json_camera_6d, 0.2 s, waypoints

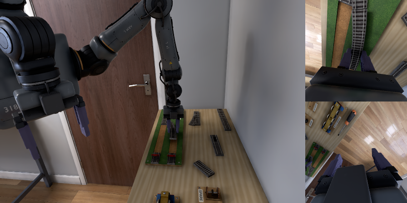R -197 83 390, 10 92 37, -74 32 -59, 94. L 102 141 904, 3 94 33, 100 -1 -5, 31. Base. Camera 522, -10 -92 -37
{"right": {"position": [-0.197, 0.083, 0.390], "rotation": [0.663, 0.222, -0.715, -0.742, 0.317, -0.591], "gripper": 0.094}, "left": {"position": [0.102, 0.141, 0.904], "rotation": [0.046, -0.332, 0.942, 0.998, -0.013, -0.053], "gripper": 0.031}, "base": [0.000, 0.000, 0.000]}

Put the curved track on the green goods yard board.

{"right": {"position": [-0.197, 0.083, 0.390], "rotation": [0.663, 0.222, -0.715, -0.742, 0.317, -0.591], "gripper": 0.094}, "left": {"position": [0.104, 0.148, 0.908], "rotation": [0.036, -0.340, 0.940, 0.999, -0.017, -0.045], "gripper": 0.029}, "base": [0.000, 0.000, 0.000]}
